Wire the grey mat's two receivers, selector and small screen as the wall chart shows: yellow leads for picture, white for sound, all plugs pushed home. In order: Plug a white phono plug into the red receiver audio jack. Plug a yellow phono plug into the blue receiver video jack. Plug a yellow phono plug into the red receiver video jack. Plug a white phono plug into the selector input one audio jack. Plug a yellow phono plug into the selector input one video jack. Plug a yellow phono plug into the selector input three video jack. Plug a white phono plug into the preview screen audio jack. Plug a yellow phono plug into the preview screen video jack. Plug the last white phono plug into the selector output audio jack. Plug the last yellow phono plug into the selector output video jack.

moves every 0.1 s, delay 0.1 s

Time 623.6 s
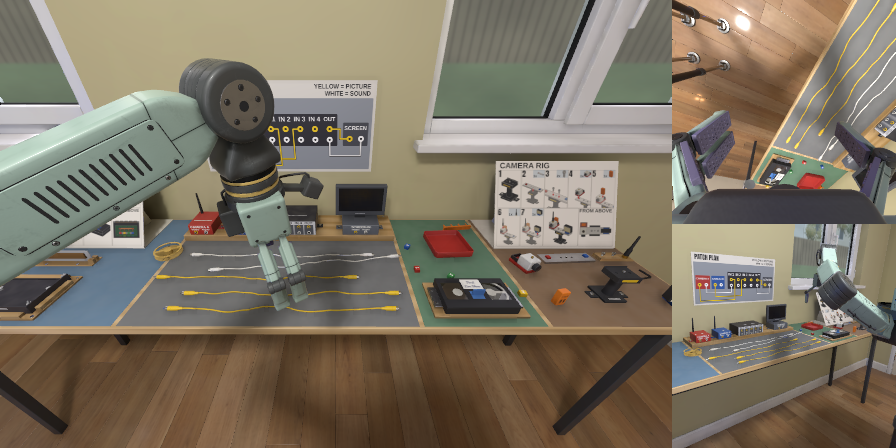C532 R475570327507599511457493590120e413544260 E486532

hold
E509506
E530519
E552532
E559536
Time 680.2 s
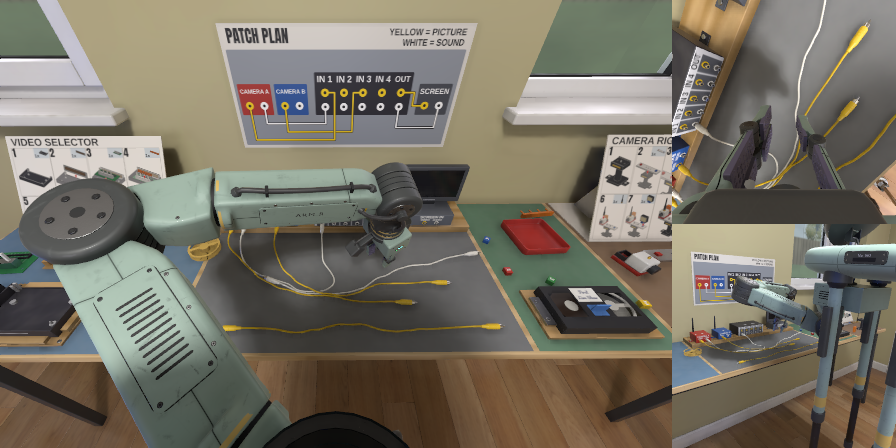C541 R525614352507594534547527416031e434550303 E500541

R518505479491517506500e517497515
R517506480489517507500
R516506481488516506500
R515506483488515505500
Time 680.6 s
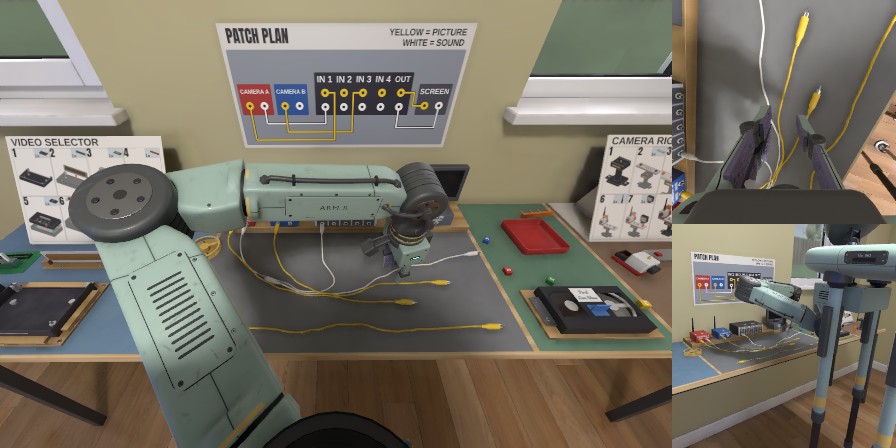C541 R531616344506598521526519405031e440549310 E500541

R513506485488514505500
R511506488490512504500
R508505492493509503500
R504503495495505501500
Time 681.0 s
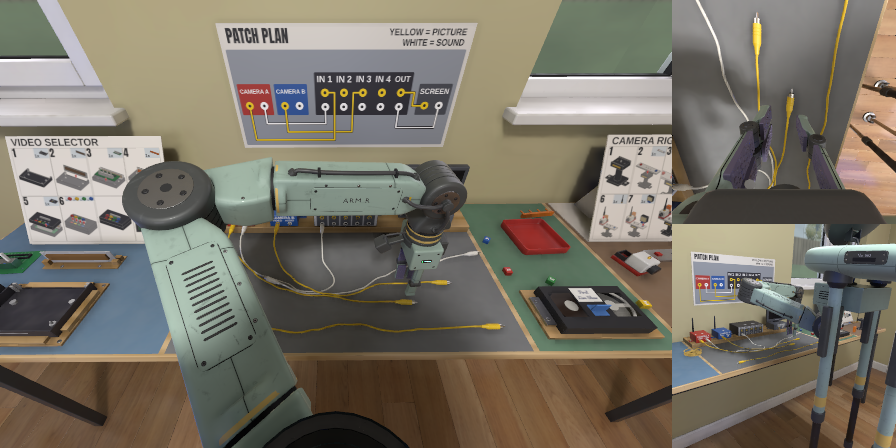C541 R537619338501600503504503400031e448552317 E500541

hold
hold
hold
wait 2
R500507499500501501497
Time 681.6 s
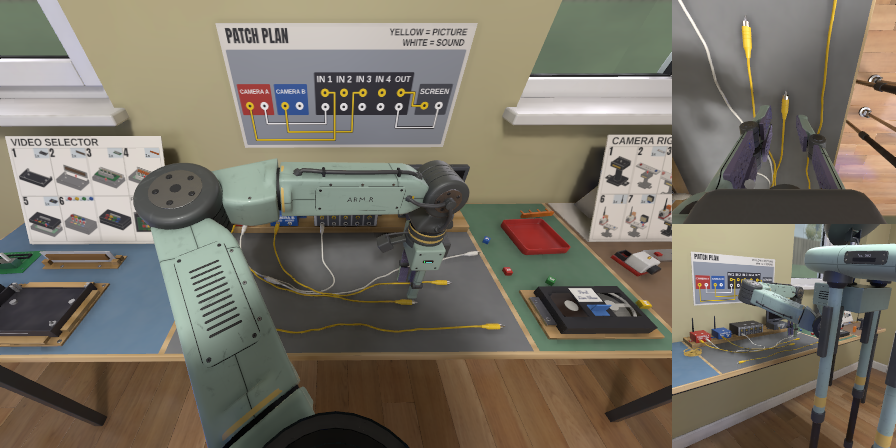C541 R538619337500600500501500400031e449554318 E500541

R499515499500503501500e501504502
R499527499500504500489e499510503
R498532499500504500500e498514504
R498529499e499514504
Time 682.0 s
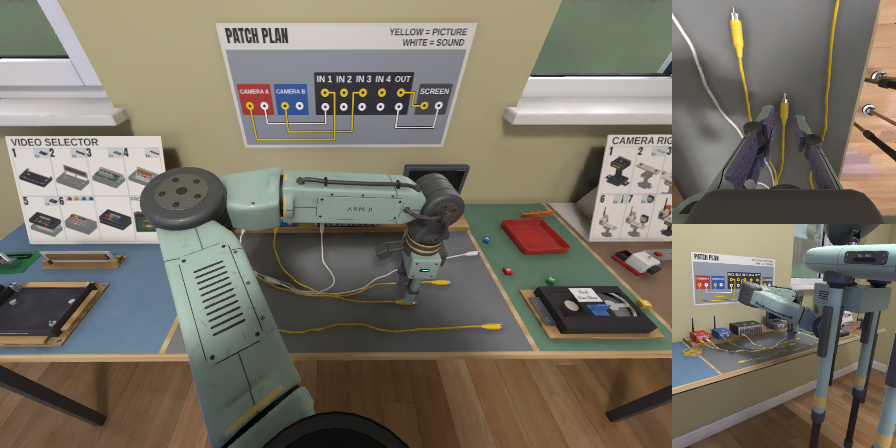C541 R538627337500600500497500400022e450556319 E500541

R499520500e501510503
R500509500e500504501
hold
hold
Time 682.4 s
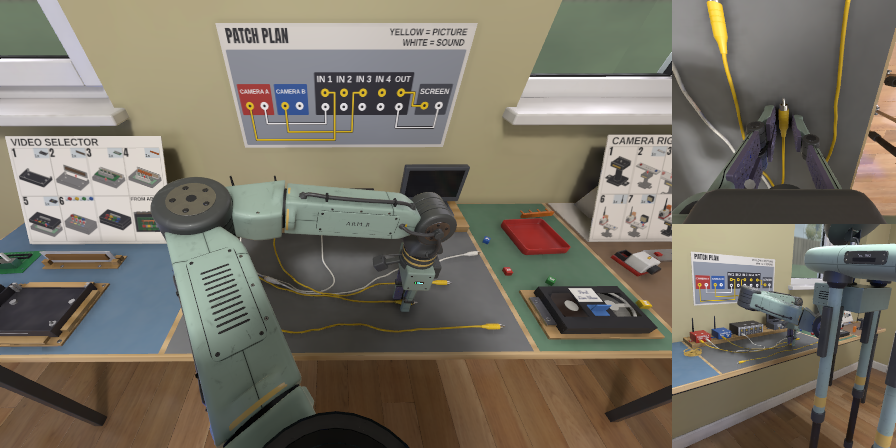C541 R537634336499600500495500400020e450560321 E500541

R500500500500501500479
hold
R500500500500500500500
hold
hold
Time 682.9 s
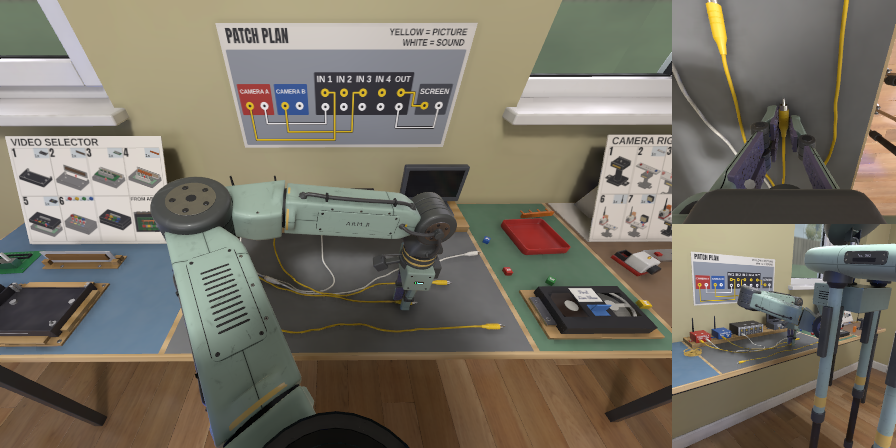C541 R537634336499600500495500400011e449560321 E500541

hold
hold
hold
hold
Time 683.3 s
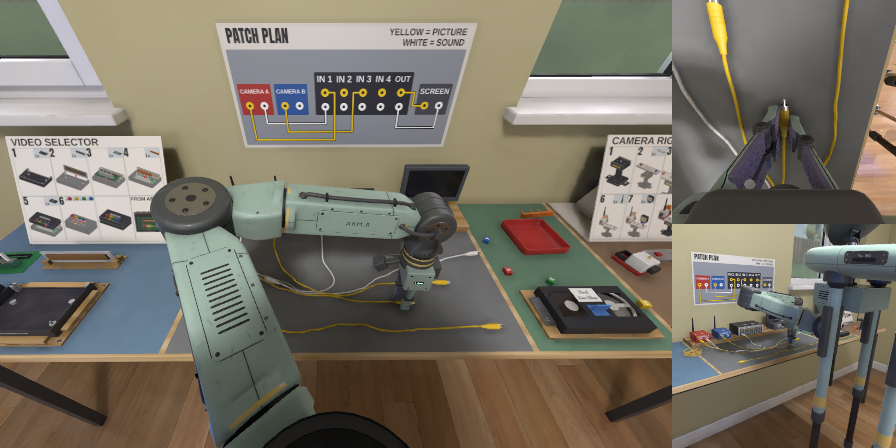C541 R537634336499600500495500400011e449560321 E500541

hold
R500492500
R499484501501499500500
R495477505505495498500
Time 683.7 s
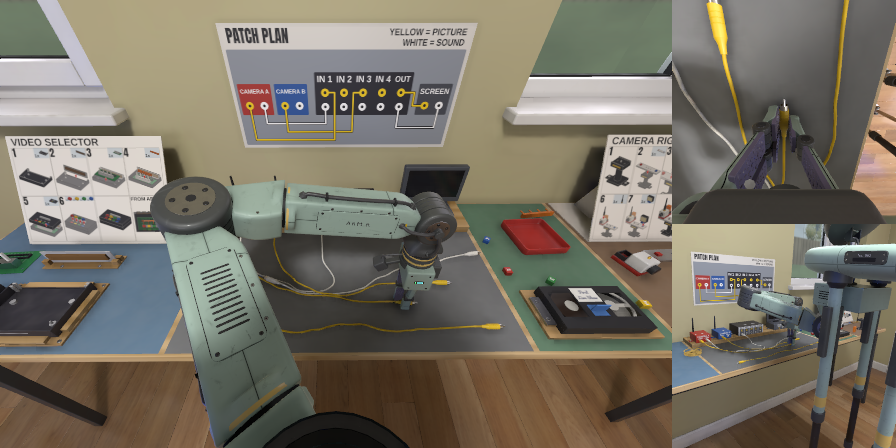C541 R537634336499600500495500400010e449560320 E500541

R491476509509490497500
R488477512511486496500e482483481
R487482514511485495500e482485480
R486484515511485494500
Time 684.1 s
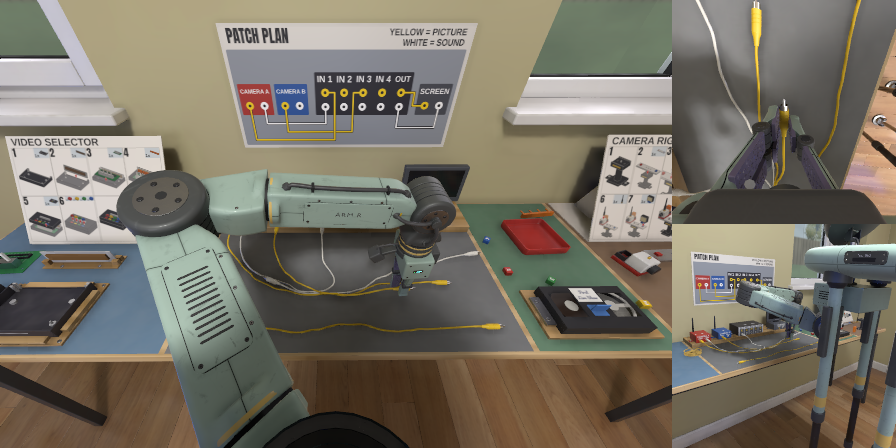C541 R534623340503599511508511401010e444554315 E500541

R484485516511485494500
R483486517510484494500
R482487519509483494500
R480489520507483494500
